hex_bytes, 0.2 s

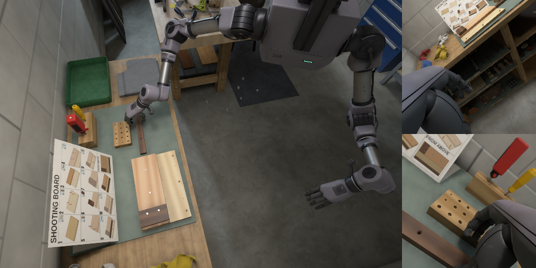R -323 1032 656, 0 100 0, -97 0 -26, 46, tips 15 16 124, 23 77 125, 5 77 125, -13 77 122, -34 78 110. L 531 948 250, 0 100 0, 97 0 25, 88, tips 15 5 124, 25 -98 126, 5 -98 125, -15 -99 122, -38 -94 107. Base. Camera 1109, 2 87 49, 100 -2 0

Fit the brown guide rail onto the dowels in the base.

7FF80690280080080087280080080080080080080080080080080080080080080080080080080080080014E800800800800800800800800800800800800800800800800800800
